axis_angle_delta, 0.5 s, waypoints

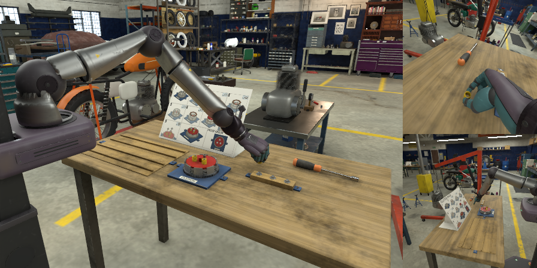R 665 -337 26, 42 7 -91, 16 -99 0, 6, tips 15 31 124, 16 60 125, 7 45 63, -10 43 56, -22 42 51. Base. Camera -244 -780 489, 73 59 -34, 63 -78 0

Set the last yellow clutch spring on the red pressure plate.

position: 0.0 0.0 3.2; gripper: 0.0; thumb: 0.1 0.9 -0.2; index: 0.1 -0.9 -0.3; middle: 0.0 -0.1 0.0; ring: 0.0 0.0 0.0; little: 0.0 0.0 0.0
base: 0.0 0.0 0.0
